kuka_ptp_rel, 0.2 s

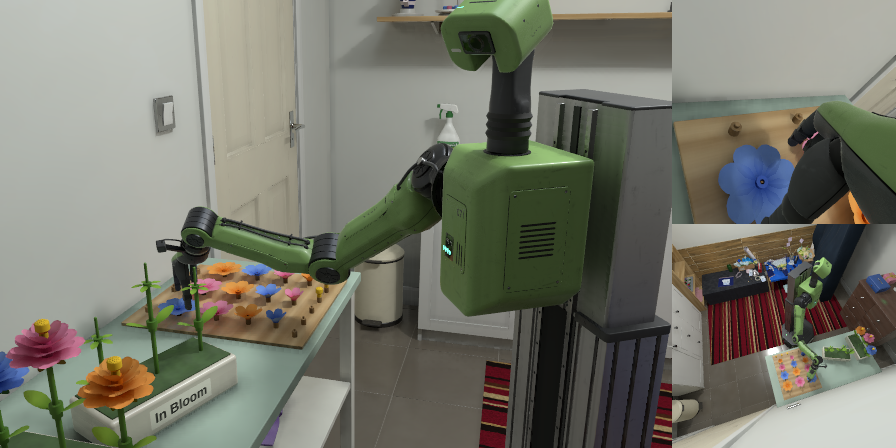R joints 33 37 75 -91 64, 577 -531 58, 8 1 -100, 21 -98 0, 69, tips 15 -11 124, 15 104 124, 6 44 74, -10 40 66. Torso joints 595. Base. Camera 523 819 643, -22 -93 -30, -97 23 -1

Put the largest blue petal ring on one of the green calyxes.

PTP_REL {A1 -0.70, A2 -0.46, A3 -1.13, A4 2.10, A5 0.06}
GRIP(69.3)
